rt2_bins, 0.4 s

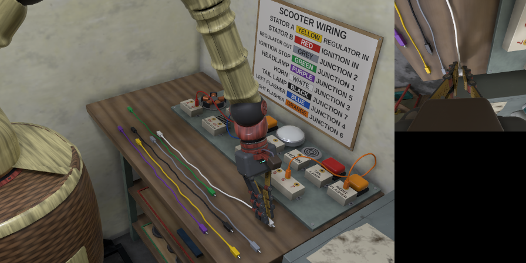R -310 -511 59, -32 4 -95, -28 -96 5, 11. Base. Camera -707 133 806, 58 -59 -56, -71 -71 0

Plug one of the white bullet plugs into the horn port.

0 134 111 159 82 116 93 255 128 128 128
